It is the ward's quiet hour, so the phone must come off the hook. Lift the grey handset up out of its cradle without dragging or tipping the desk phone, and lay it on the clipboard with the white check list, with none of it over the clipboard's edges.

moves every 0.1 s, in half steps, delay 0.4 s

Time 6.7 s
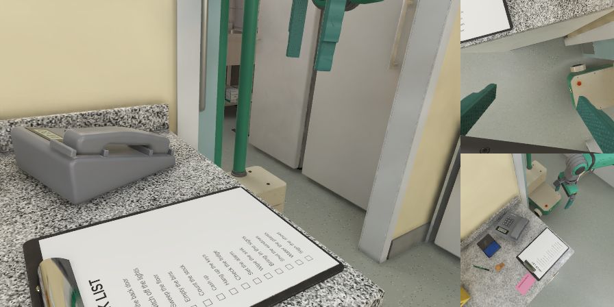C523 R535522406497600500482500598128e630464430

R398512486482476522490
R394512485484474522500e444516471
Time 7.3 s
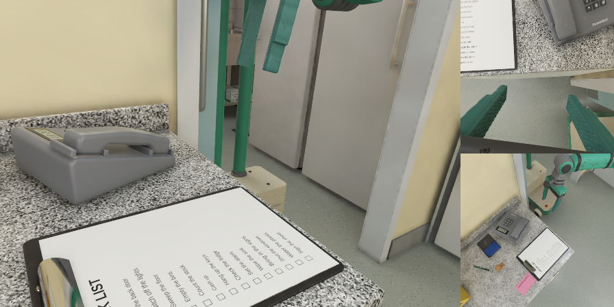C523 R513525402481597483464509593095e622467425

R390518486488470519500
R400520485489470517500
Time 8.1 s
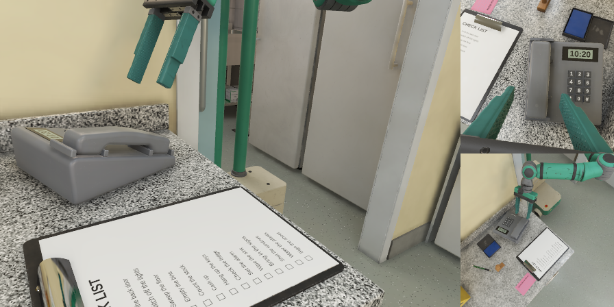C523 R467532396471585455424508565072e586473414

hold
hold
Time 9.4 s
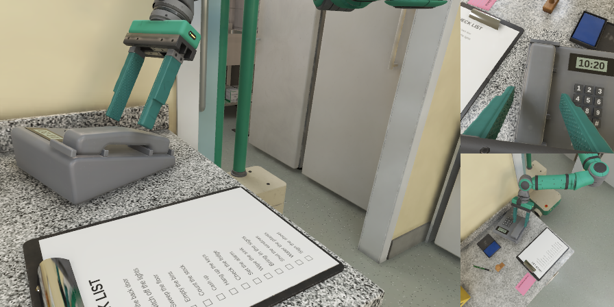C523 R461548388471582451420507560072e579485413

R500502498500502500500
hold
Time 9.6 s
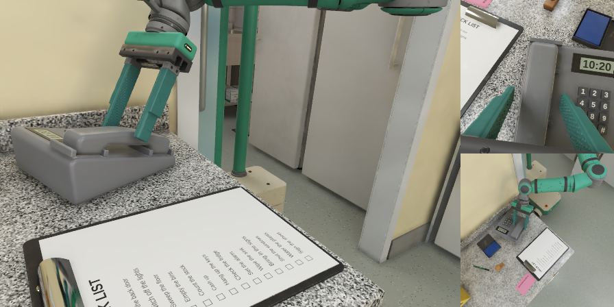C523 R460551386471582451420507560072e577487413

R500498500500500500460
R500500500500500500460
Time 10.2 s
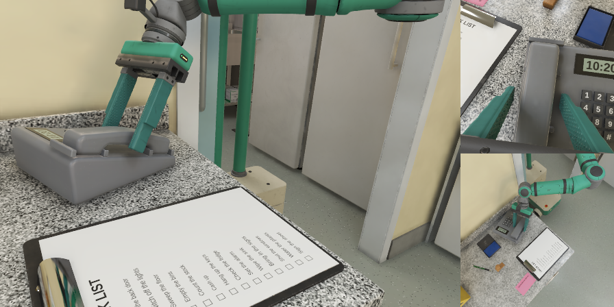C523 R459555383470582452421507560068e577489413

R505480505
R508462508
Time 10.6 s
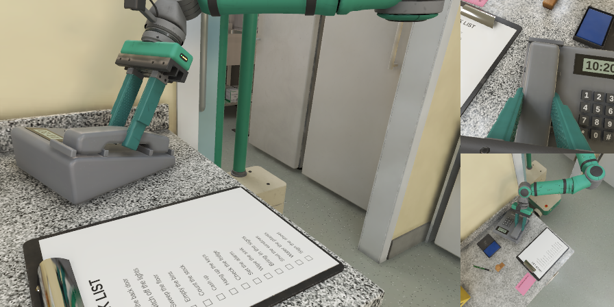C523 R459555383470582452421507560039e577489413

R506460509
R503476505
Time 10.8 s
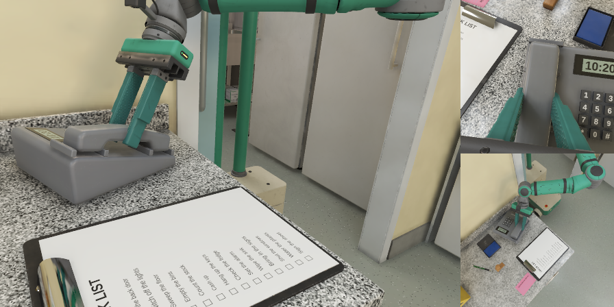C523 R459554384471582452421507560039e577488413

hold
hold
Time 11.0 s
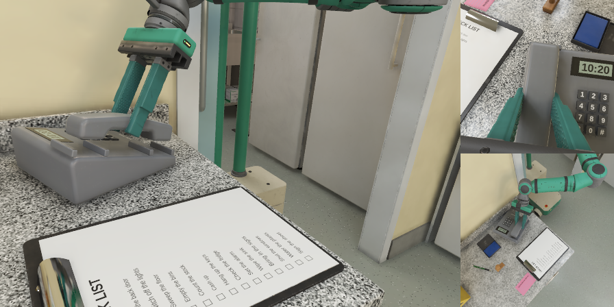C523 R460550385470582452421507560039e578485413

R512496481502498500500
R528494459505498497500
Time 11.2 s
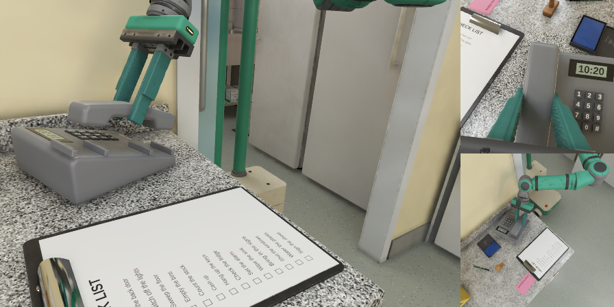C523 R461544386470582452421507560039e579483413

R544496439509496494500
R555502424511494493500
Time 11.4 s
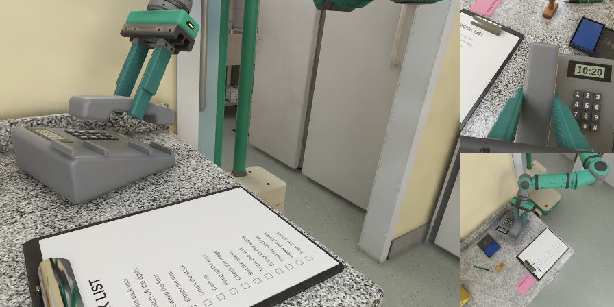C523 R461543386470582452421507560039e579482413

R561506417510494492500
R562512412510494492500
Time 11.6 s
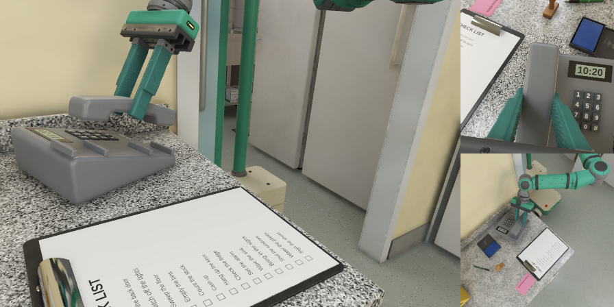C523 R462543385471583452420507560039e579482413

R556516414512496491500
R556522414512494491500
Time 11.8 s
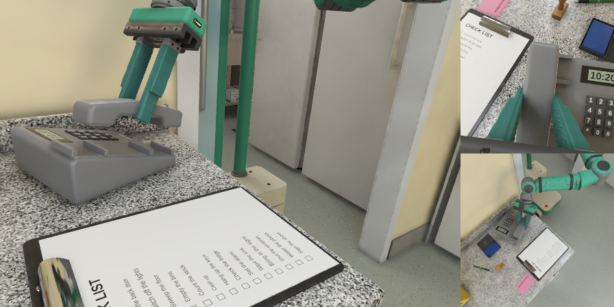C523 R467543378473585454420507559039e582481413

R557530415510494492500
R559538417510494492500
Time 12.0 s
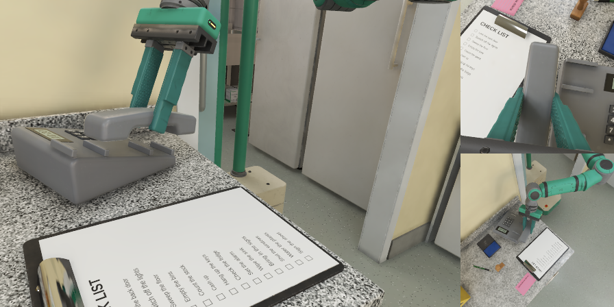C523 R474543369477588458418506557039e586481413

R557546424508494492500
R547552436505496493500
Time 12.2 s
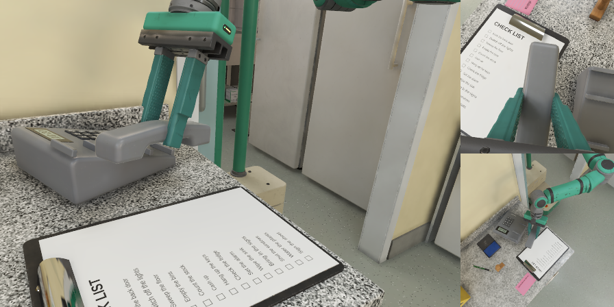C523 R480545360480590462418506557039e587482414

R530554460501498496500
R514546480
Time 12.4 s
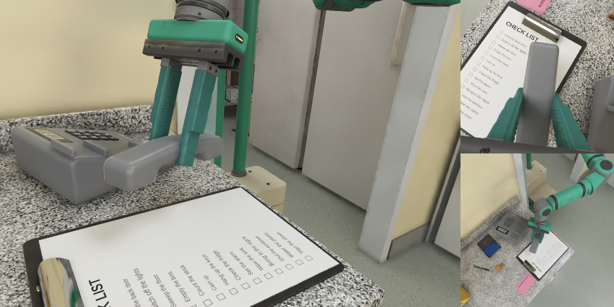C523 R486549351484593466417506555039e586483414

R505534493
R502526498500500500500
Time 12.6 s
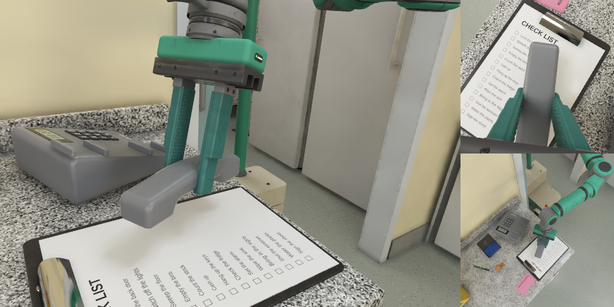C523 R491552345486594469416506554039e585485413

R500518500
R498514502
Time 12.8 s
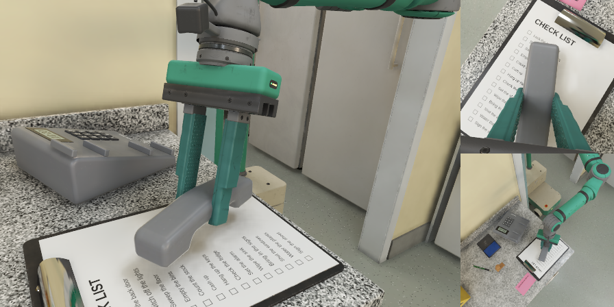C523 R496560338489595470416507553039e584488413

hold
R498506502
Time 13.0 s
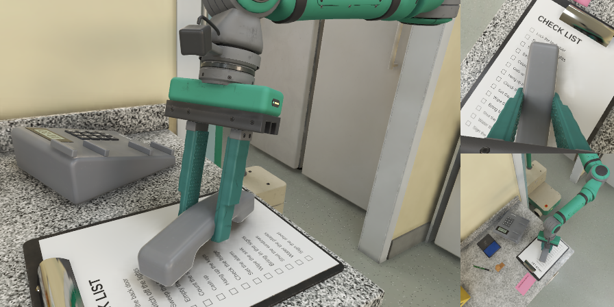C523 R496563337489595470416507553039e584490413

hold
hold
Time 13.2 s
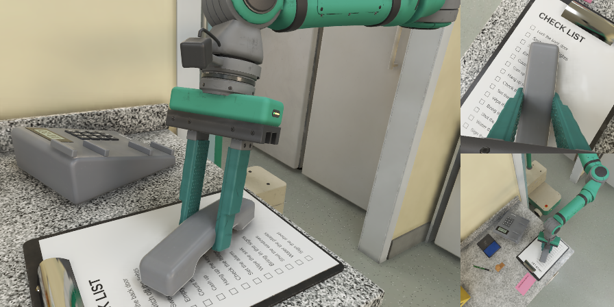C523 R497566337489595470416507553039e584492413

R498504502500500500525
R498502502500500500532
hold
R500494502
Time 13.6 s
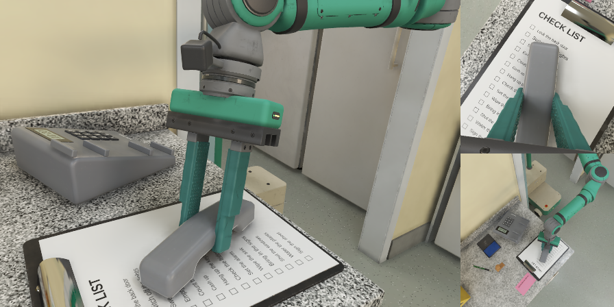C523 R497566337489595470416507553039e584492413

R501484504
R503470505
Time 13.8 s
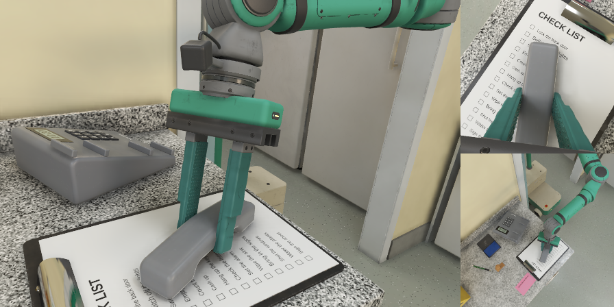C523 R497567337489595470416507553059e584492413

R504448509
R507428513500500500531
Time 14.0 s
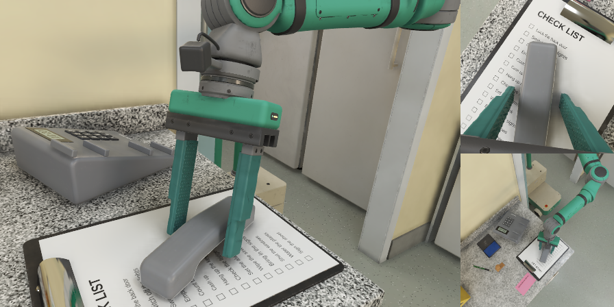C523 R496567337489595470416507553071e584492413

R506416517
R506416517502500500540
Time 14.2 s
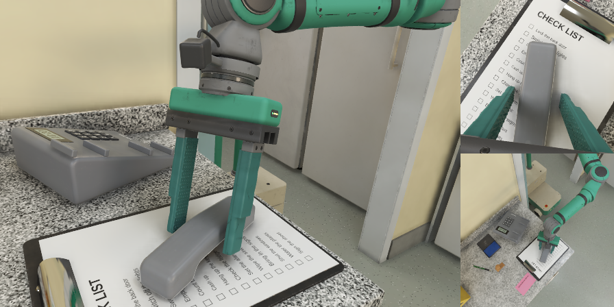C523 R496565338489595470416507553071e584491413

R505434515502500500525
R505456511
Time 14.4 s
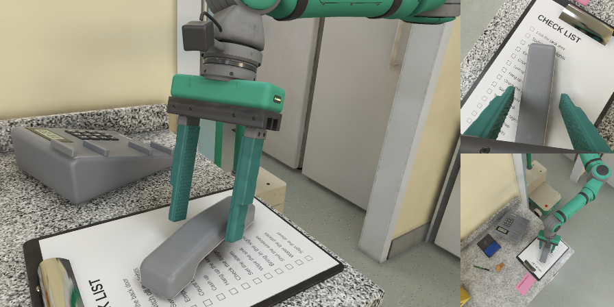C523 R497560338489595470416507553071e585488413

R503476503
hold
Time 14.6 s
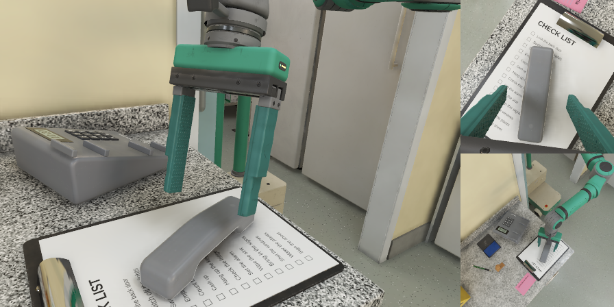C523 R498551340489595470416507553102e587483413

R500500500
hold
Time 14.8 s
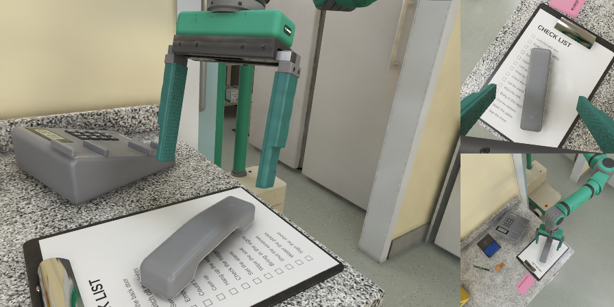C523 R498544342489595470416507553127e589479414

hold
hold
